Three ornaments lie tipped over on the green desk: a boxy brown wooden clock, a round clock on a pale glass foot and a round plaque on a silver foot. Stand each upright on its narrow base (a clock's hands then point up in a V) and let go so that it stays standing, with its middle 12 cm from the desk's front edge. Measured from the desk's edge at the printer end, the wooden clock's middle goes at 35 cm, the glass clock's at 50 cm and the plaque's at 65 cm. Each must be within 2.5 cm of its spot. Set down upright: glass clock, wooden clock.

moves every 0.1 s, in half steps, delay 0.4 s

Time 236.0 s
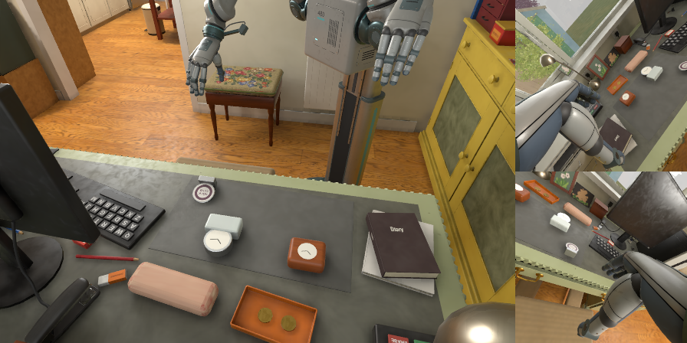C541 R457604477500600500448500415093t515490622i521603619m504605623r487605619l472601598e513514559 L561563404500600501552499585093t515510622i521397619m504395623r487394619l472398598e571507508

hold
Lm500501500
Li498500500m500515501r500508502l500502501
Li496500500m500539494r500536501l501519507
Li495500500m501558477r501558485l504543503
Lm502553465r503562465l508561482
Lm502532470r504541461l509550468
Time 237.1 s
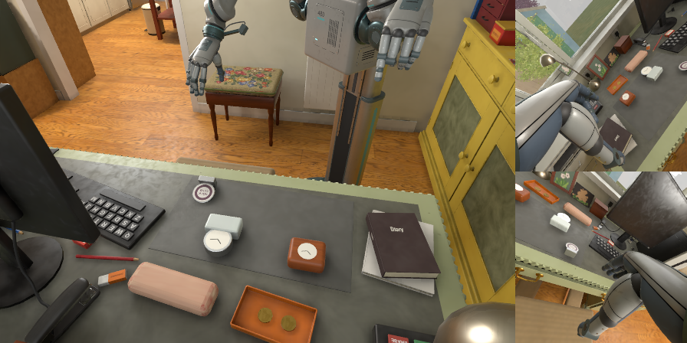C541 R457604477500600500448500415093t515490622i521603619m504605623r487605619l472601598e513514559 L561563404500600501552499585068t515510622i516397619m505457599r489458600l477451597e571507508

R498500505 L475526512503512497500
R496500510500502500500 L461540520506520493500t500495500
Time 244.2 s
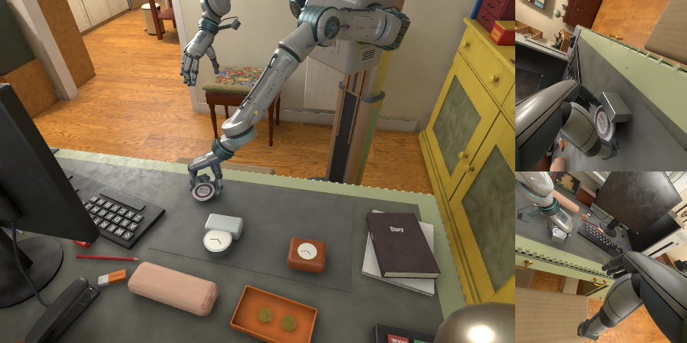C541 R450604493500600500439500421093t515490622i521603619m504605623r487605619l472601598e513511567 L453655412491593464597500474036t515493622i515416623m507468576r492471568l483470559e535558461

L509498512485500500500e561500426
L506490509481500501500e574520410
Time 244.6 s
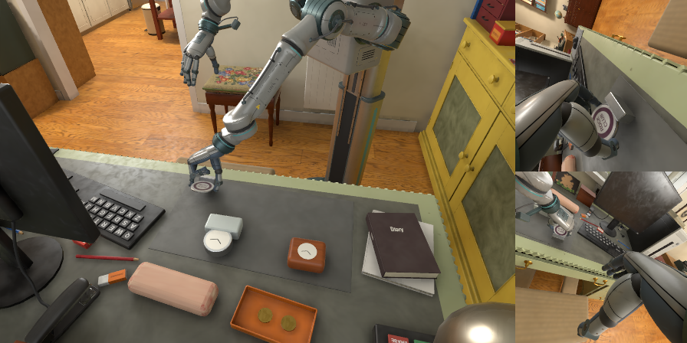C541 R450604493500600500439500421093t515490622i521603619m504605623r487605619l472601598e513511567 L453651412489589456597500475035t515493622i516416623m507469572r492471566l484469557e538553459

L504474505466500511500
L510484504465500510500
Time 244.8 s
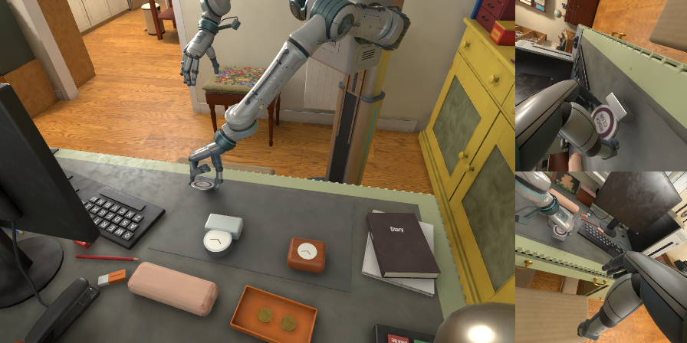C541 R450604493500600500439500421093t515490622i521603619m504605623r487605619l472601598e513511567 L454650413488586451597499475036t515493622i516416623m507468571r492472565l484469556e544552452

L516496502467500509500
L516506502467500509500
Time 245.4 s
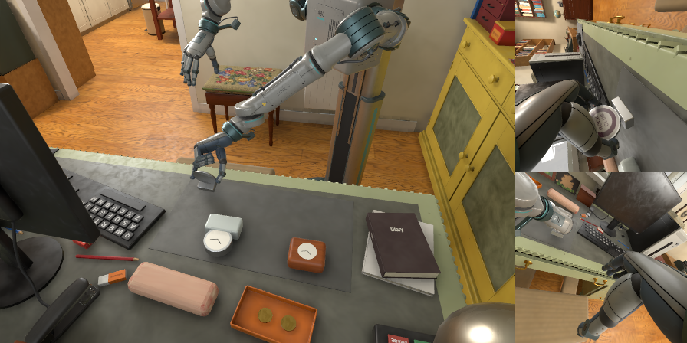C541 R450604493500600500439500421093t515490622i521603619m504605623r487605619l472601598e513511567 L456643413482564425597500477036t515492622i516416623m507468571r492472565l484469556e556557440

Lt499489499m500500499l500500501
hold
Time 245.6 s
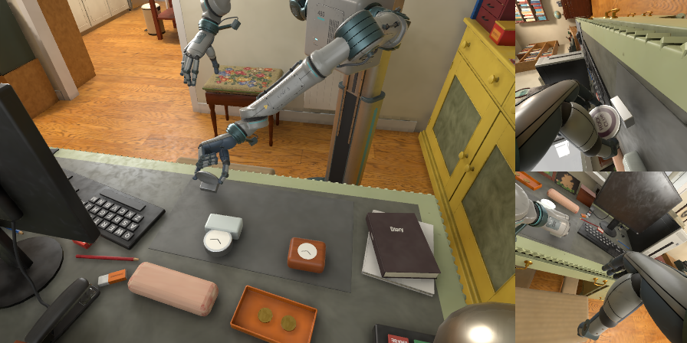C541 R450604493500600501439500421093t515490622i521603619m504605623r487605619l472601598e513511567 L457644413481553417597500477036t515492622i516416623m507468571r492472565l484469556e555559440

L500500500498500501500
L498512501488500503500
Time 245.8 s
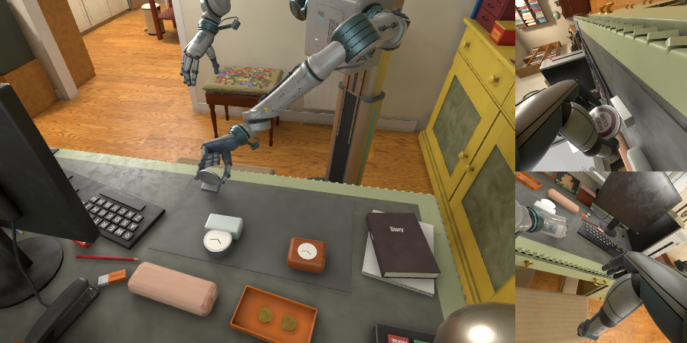C541 R450604493500600500439500421093t515490622i521603619m504605623r487605619l472601598e513511567 L458644413480545413597500477036t516492622i516416623m507468571r492472565l484469556e554560440

L498528501480500504500
L498528501480500504500
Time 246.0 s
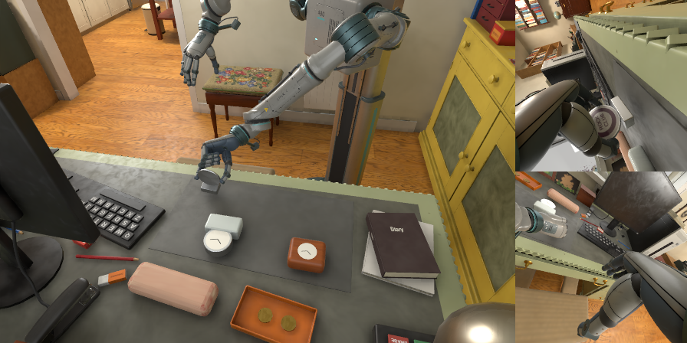C541 R450604493500600501439500421093t515490622i521603619m504605623r487605619l472601598e513511567 L458644413480544413597500477036t515492622i516416623m507468571r492472565l483469556e553560440

L499520503484500504500
L501510502490498502500
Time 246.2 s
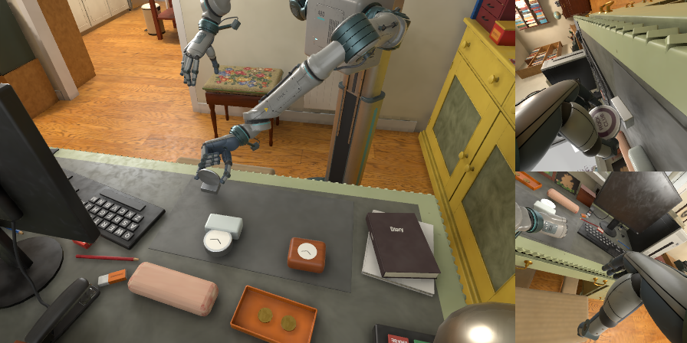C541 R450604493500600501439500421093t515490622i521603619m504605623r487605619l472601598e513511567 L458644413480544412597500477036t515492622i516416623m507468570r492472564l483469556e553560441

L501506504
L501504504500500500500
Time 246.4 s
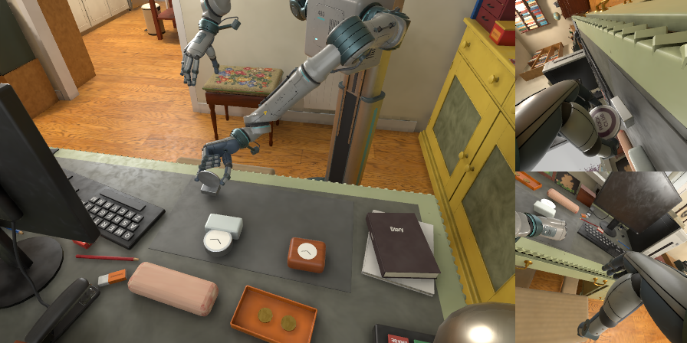C541 R450604493500600501439500421093t515490622i521603619m504605623r487605619l472601598e513511567 L458646413479537409597500478036t515492622i516416623m507468570r492472564l483469556e550563442

hold
Lt504489500
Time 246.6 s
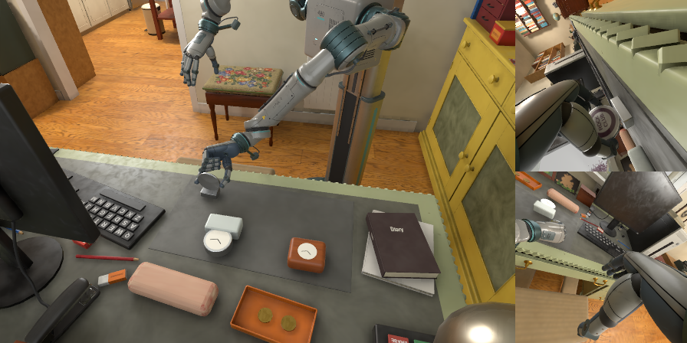C541 R450604493500600501439500421093t515490622i521603619m504605623r487605619l472601598e513511567 L458648413479531407597500478035t514492622i516416623m507468570r492472564l483469556e548566444

hold
Lt503491500i500509501
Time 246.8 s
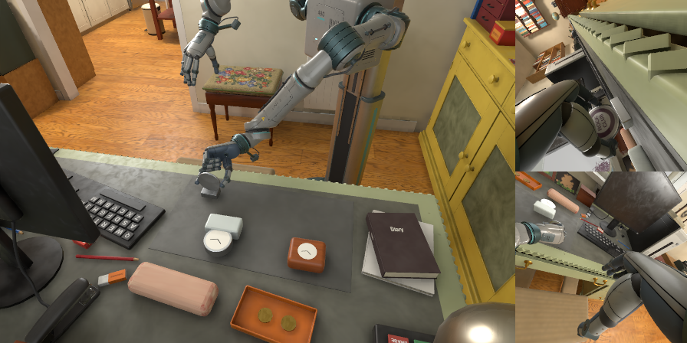C541 R450604493500600500439500421093t515490622i521603619m504605623r487605619l472601598e513511567 L458649413479529407598500478035t513492622i515416623m507468570r492472564l483469556e547566445

Lt500497500i500503501r500500499
L501500502t499501500i500499500r500500501l501500500
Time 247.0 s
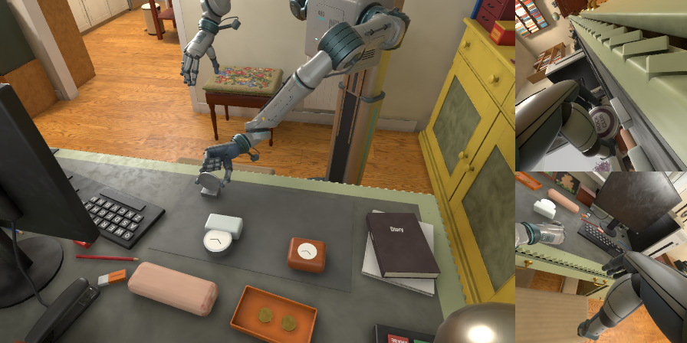C541 R450604493500600500439500421093t515490622i521603619m504605623r487605619l472601598e513511567 L458649413479529407598500478035t512492622i515416623m507468570r492472564l483469556e547566445

Lt499503500i501497500r500500499l500500499
Lt499505500i500495500r500500499l499500500
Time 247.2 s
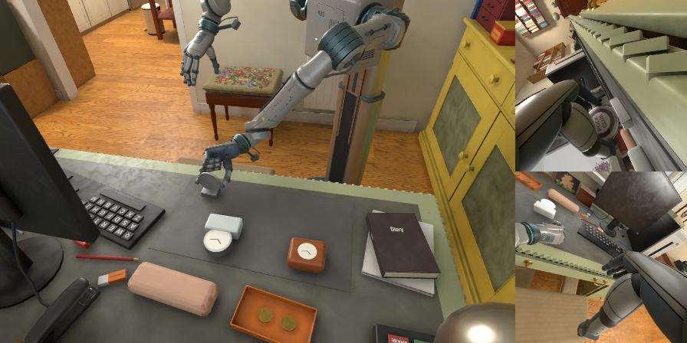C541 R450604493500600500439500421093t515490622i521603619m504605623r487605619l472601598e513511567 L458649413479529407598500478035t513492622i515416623m507468570r492472564l483469556e547566445

Lt501514500i501485497m500499507r500499504l499499504
Lt501510500i500489498m500498509r499499507l500500505
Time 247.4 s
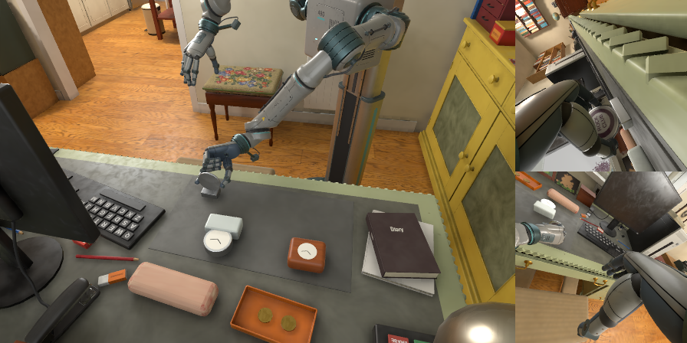C541 R450604493500600500439500421093t515490622i521603619m504605623r487605619l472601598e513511567 L458649413479529407598500478036t514492622i515415623m507468570r492472564l483469556e547566445

Lt502505499m499497510r499499506l500500508
Li500499500m499497509r499498509l500500510
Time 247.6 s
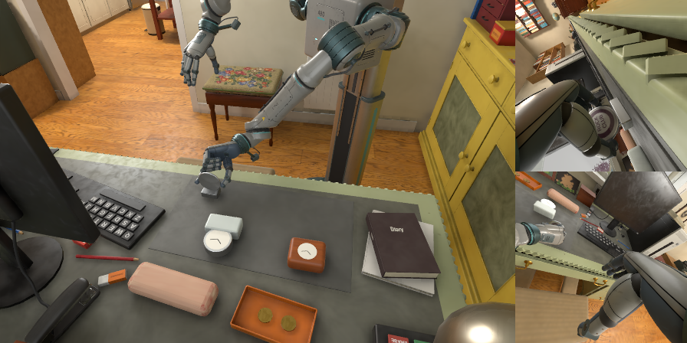C541 R450604493500600500439500421093t515490622i521603619m504605623r487605619l472601598e513511567 L458649414479529407598500478038t513494622i515414623m507468570r492472565l483469556e547566445

L501490504504500499500i500501500m499498507r500499503l500500506
L503468507514500497500t501499500m500499506r500499503l500499503
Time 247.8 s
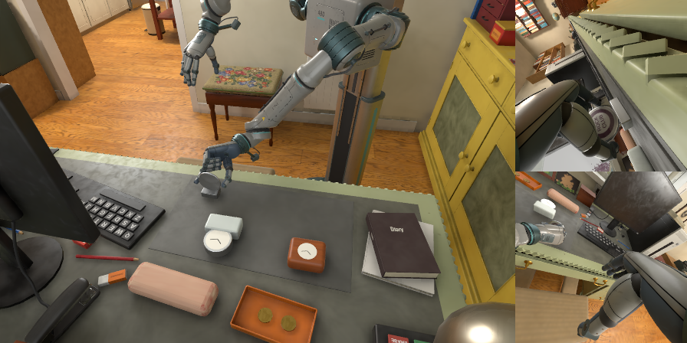C541 R450604493500600500439500421093t515490622i521603619m504605623r487605619l472601598e513511567 L458649414479529407598500478045t512498622i515409622m507468571r492472565l482469557e547566445

L504444509522500496500r500499503l500499502e539452478
L508424503524500495500e552442475
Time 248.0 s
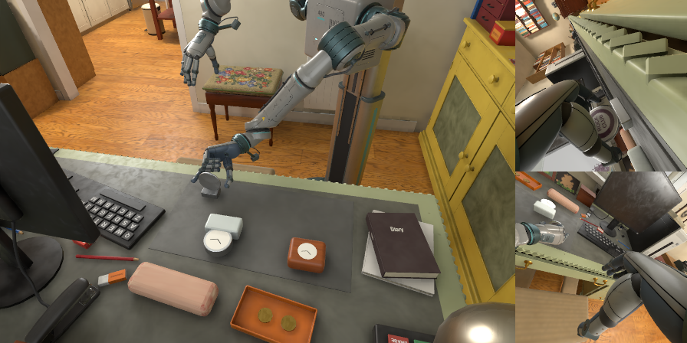C541 R450604493500600500439500421093t515490622i521603619m504605623r487605619l472601598e513511567 L458649414479529407598500478056t514504622i515402620m507466578r492471570l482469561e547566445

L513432480524500495500l500499504
L518462437524500495500
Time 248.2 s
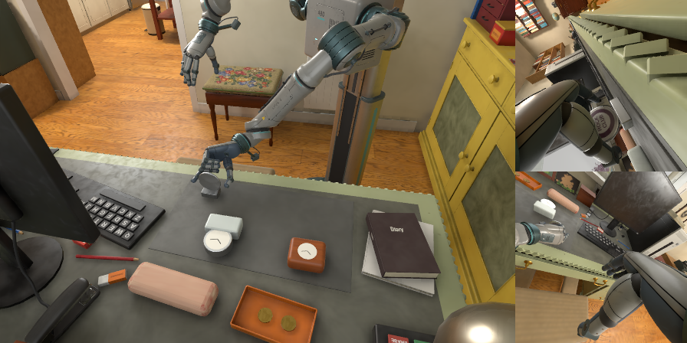C541 R450604493500600500439500421093t515490622i521603619m504605623r487605619l472601598e513511567 L458648414479530407598500478055t514503621i515402620m506465583r491470575l482469566e547565444

R499500498 L519494406524500495500
L519512396522500496500e537518474
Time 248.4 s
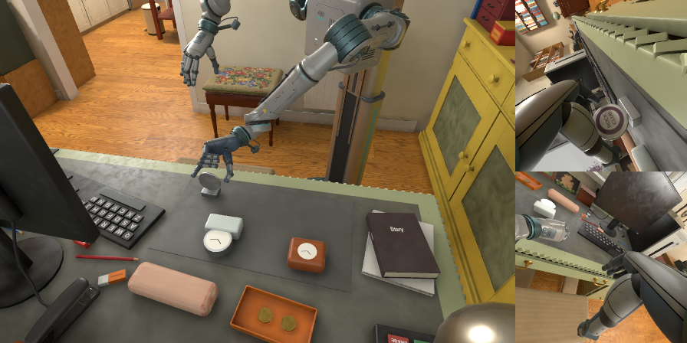C541 R450604493500600500439500421093t515490622i521603619m504605623r487605619l472601598e513511567 L458643415480538410598500478054t515503622i515403620m506464586r491469576l482469567e551560442

L518520394522500496500e524526480
L516524395523500493500e505524491
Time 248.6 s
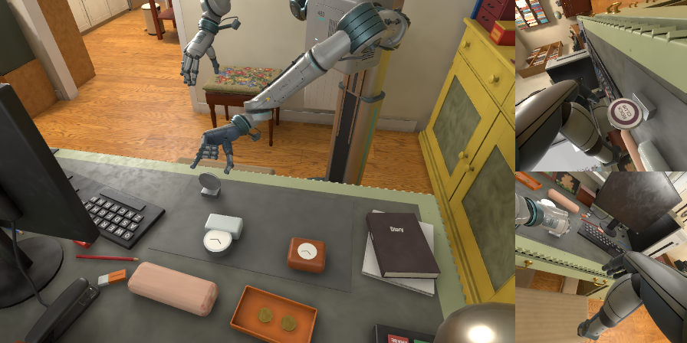C541 R450604493500600500439500421093t515490622i521603619m504605623r487605619l472601598e513511567 L460635414480546413598500478054t515503622i515403620m506464586r491469578l482468569e558554439

L516524403523500493500e479514506
L514522415522500496500
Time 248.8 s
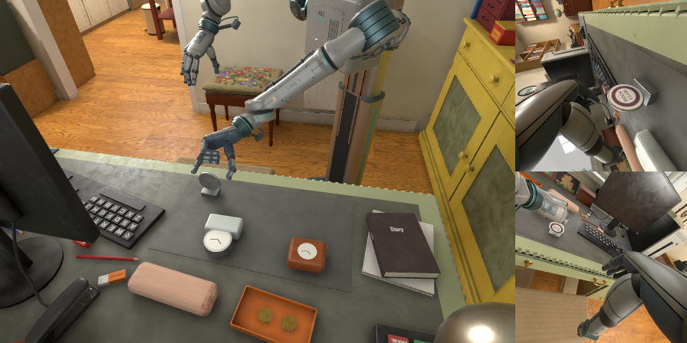C541 R450604493500600500439500421093t515490622i521603619m504605623r487605619l472601598e513511567 L462634404481554418597500478054t515503622i515403620m506464586r491469578l482468570e563554436

L510516427523500497500
L507508441523500497500
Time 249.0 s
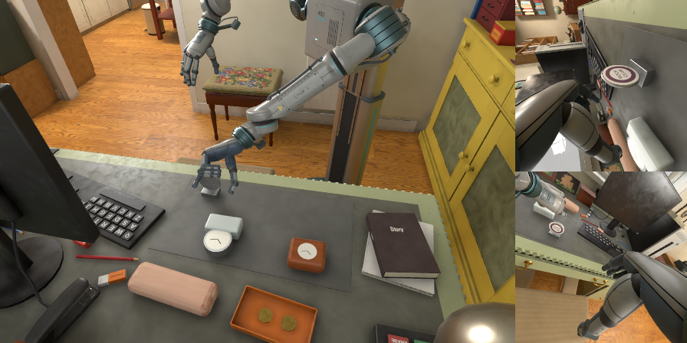C541 R450604493500600500439500421093t515490622i521603619m504605623r487605619l472601598e513511567 L464637392483561423598500478054t515503622i515403620m506464586r491469578l482468570e566556434

L502502462518500497500
L499500487
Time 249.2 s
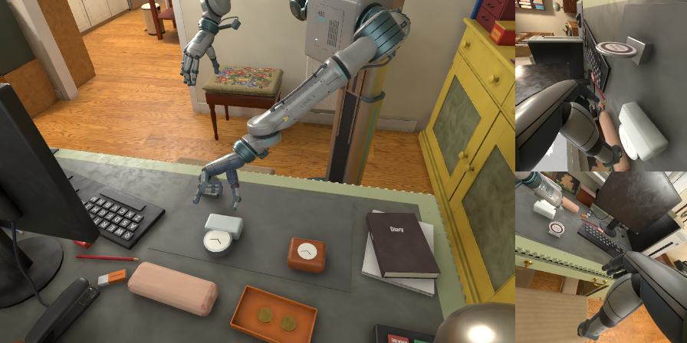C541 R450604493500600500439500421093t515490622i521603619m504605623r487605619l472601598e513511567 L466640381485568429598499478054t515503622i515403620m506464586r491469578l482468570e564558435

L499500498502500499500
hold
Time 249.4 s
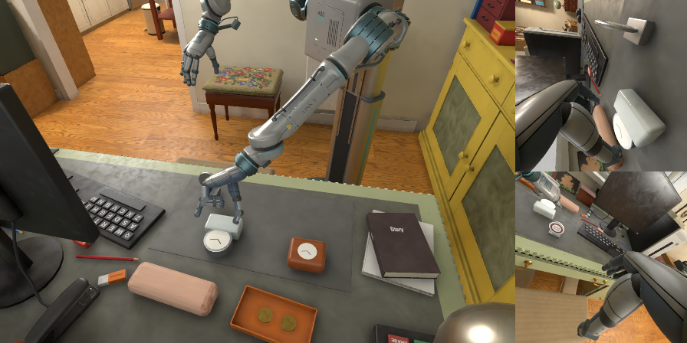C541 R450604493500600500439500421093t515490622i521603619m504605623r487605619l472601598e513511567 L468642373486574435598500478054t515503622i515403620m506464586r491469578l482468570e558560437

hold
L500518494
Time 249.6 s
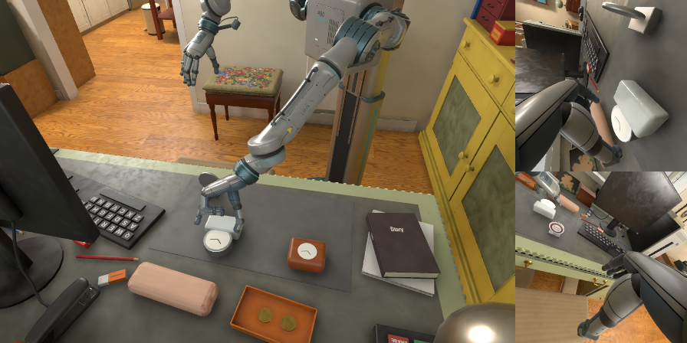C541 R450604493500600501439500421093t515490622i521603619m504605623r487605619l472601598e513511567 L468643369486579440598500478054t515503622i515403620m506464586r491469578l482468570e553562440

L498536490500502500500
L499544492
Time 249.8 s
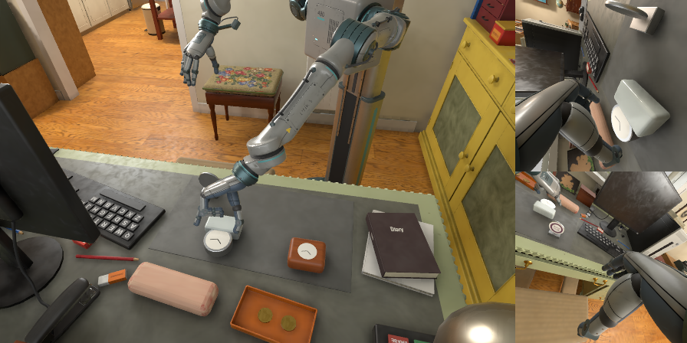C541 R450604493500600501439500421093t515490622i521603619m504605623r487605619l472601598e513511567 L468643368487580441598500478054t515503622i515403620m506464586r491469578l482468570e553563440

L500544494
L501534497
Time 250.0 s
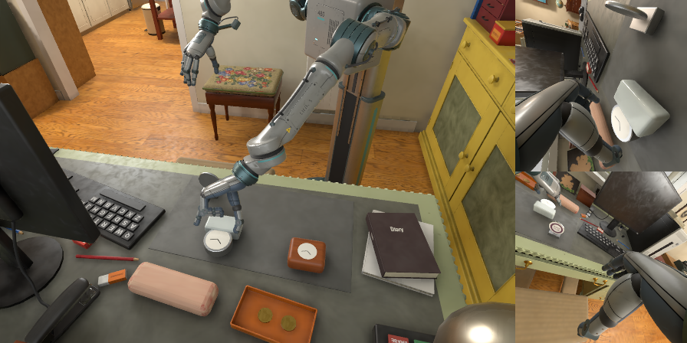C541 R450604493500600500439500421093t515490622i521603619m504605623r487605619l472601598e513511567 L468643368487580441598500478054t515503622i515403620m506464586r491469578l482468570e553563440

L500522500
L499508498500500500500
